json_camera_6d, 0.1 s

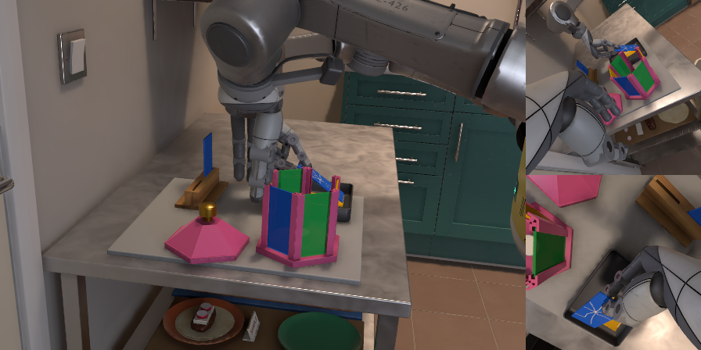R 75 -17 1146, 75 65 10, -64 68 36, 0, tips 17 42 134, 27 55 136, 6 57 135, -11 46 60. L -4 8 746, -4 94 34, -2 34 -94, 42, tips 14 -22 134, 25 -80 135, 6 -80 135, -11 -80 131. Base. Camera 477, 4 -94 -34
{"right": {"position": [0.075, -0.017, 1.146], "rotation": [-0.170, 0.333, -0.927, -0.638, 0.680, 0.361], "gripper": 0.000, "thumb": [0.017, 0.042, 0.134], "index": [0.027, 0.055, 0.136], "middle": [0.006, 0.057, 0.135], "ring": [-0.011, 0.046, 0.060]}, "left": {"position": [-0.004, 0.008, 0.746], "rotation": [0.999, 0.050, -0.007, -0.023, 0.339, -0.940], "gripper": 0.042, "thumb": [0.014, -0.022, 0.134], "index": [0.025, -0.080, 0.135], "middle": [0.006, -0.080, 0.135], "ring": [-0.011, -0.080, 0.131]}, "base": [0.000, 0.000, 0.000]}

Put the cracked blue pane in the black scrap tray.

{"right": {"position": [0.075, -0.010, 1.148], "rotation": [-0.170, 0.333, -0.927, -0.638, 0.680, 0.361], "gripper": 0.000, "thumb": [0.020, 0.070, 0.121], "index": [0.022, 0.041, 0.129], "middle": [0.006, 0.046, 0.129], "ring": [-0.011, 0.046, 0.061]}, "left": {"position": [-0.004, 0.008, 0.746], "rotation": [0.999, 0.049, -0.007, -0.023, 0.339, -0.940], "gripper": 0.042, "thumb": [0.014, -0.022, 0.134], "index": [0.025, -0.080, 0.136], "middle": [0.006, -0.080, 0.135], "ring": [-0.011, -0.080, 0.131]}, "base": [0.000, 0.000, 0.000]}
